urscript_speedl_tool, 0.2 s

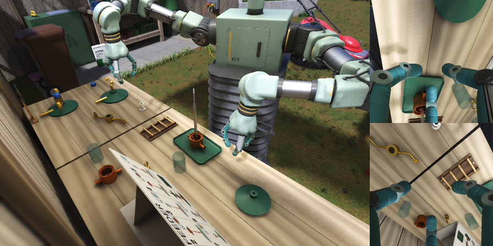R -295 392 860, 0 100 0, 88 0 -47, 69, tips 0 -43 146, 37 21 146, -37 21 146. L 138 545 547, -18 98 -4, -16 -7 -98, 35, tips 0 27 145, 21 -12 145, -22 -13 145. Base. Camera 663, -4 61 79, 100 7 0

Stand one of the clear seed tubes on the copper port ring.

speedl(in_tool([0.000, 0.000, 0.000, 0.00, 0.00, 0.00]), a=5) # right
rq_move(130) # right
set_thumb([0.000, 0.000, 0.000]) # right
set_index([0.000, 0.000, 0.000]) # right
set_middle([0.000, 0.000, 0.000]) # right
speedl(in_tool([0.080, 0.202, -0.057, 0.08, 0.30, -0.44]), a=5) # left
rq_move(193) # left
set_thumb([0.000, 0.023, 0.013]) # left
set_index([0.035, -0.021, 0.015]) # left
set_middle([-0.032, -0.019, 0.015]) # left
set_base([0.000, 0.000, 0.00])
